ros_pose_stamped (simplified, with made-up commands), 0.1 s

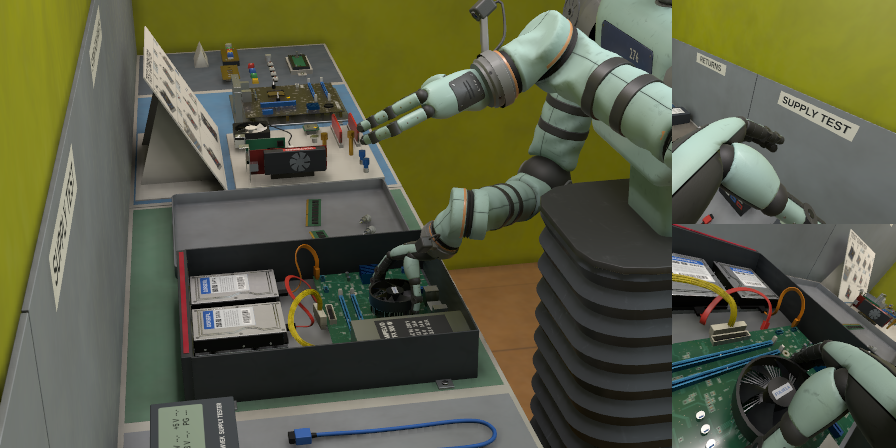R 391 -109 39, 27 14 -95, 47 -88 0, 81, tips 12 -12 102, 17 92 103, 4 84 105. L 483 296 488, 76 -47 -46, -54 -84 -4, 81, tips 13 10 103, 18 -89 104, 3 -89 105. Base. Camera 705 1477 898, -13 -90 -41, -99 15 -2
right_pose: {position: {x: 0.3908, y: -0.1088, z: 0.0389}, orientation: {x: -0.959, y: -0.238, z: -0.151, w: 0.036}}
right_gripper: {position: 0.0806}
right_thumb: {thumb_x: 0.0125, thumb_y: -0.0120, thumb_z: 0.1018}
right_index: {index_x: 0.0175, index_y: 0.0915, index_z: 0.1026}
right_middle: {middle_x: 0.0037, middle_y: 0.0838, middle_z: 0.1048}
left_pose: {position: {x: 0.4827, y: 0.2959, z: 0.4877}, orientation: {x: 0.816, y: -0.249, z: 0.505, w: 0.131}}
left_gripper: {position: 0.0806}
left_thumb: {thumb_x: 0.0127, thumb_y: 0.0103, thumb_z: 0.1033}
left_index: {index_x: 0.0178, index_y: -0.0890, index_z: 0.1043}
left_middle: {middle_x: 0.0034, middle_y: -0.0895, middle_z: 0.1053}
base: {forward: 0.0000, left: 0.0000, turn_left: 0.000}

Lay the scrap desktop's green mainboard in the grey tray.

right_pose: {position: {x: 0.3909, y: -0.1080, z: 0.0387}, orientation: {x: -0.959, y: -0.238, z: -0.151, w: 0.037}}
right_gripper: {position: 0.0708}
right_thumb: {thumb_x: 0.0125, thumb_y: 0.0050, thumb_z: 0.1048}
right_index: {index_x: 0.0174, index_y: 0.0805, index_z: 0.1056}
right_middle: {middle_x: 0.0037, middle_y: 0.0768, middle_z: 0.1048}
left_pose: {position: {x: 0.4827, y: 0.2960, z: 0.4878}, orientation: {x: 0.816, y: -0.249, z: 0.505, w: 0.131}}
base: {forward: -0.0001, left: -0.0001, turn_left: 0.000}
